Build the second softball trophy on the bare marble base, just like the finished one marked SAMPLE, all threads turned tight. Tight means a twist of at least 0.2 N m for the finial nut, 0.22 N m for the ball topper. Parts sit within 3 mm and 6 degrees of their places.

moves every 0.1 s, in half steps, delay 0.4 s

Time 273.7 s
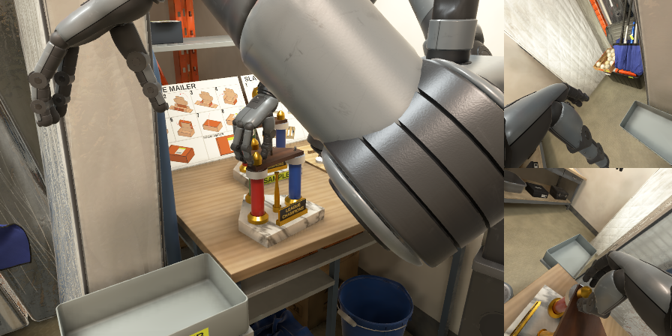C522 R499576458497600500431498427032t516522624i526571625m506570625r487540567e583473490 L457524364500600500599500515096t517513622i529394623m506393625r482393621e524520303

R497500500500398500500
R496500498500400500500
R496500498500418500500
R496500498500440497500e457512466
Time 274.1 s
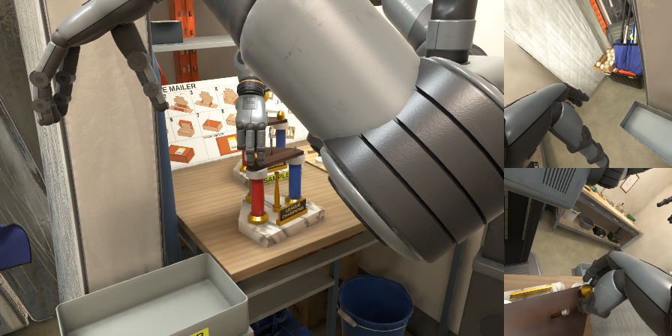C522 R500577460498600500501500400031t517523624i526571625m506570625r487540567e572488501 L457524365500600500599500515096t517513622i529394623m506393625r482393621e524520303

R499498499501466499500
hold
hold
hold
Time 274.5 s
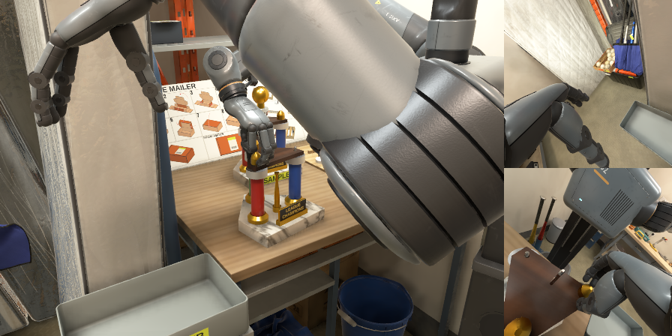C522 R500577460498600499566500425031t517523624i526571625m506570625r487540567e558496498 L457524364500600500599500515096t517513622i529394623m506393625r482393621e524520303

Rt500503500i500498500m500497500
Rt500506500i500496500m500495500
Ri500496500m500495500
Rt500505500i500496500m500495500
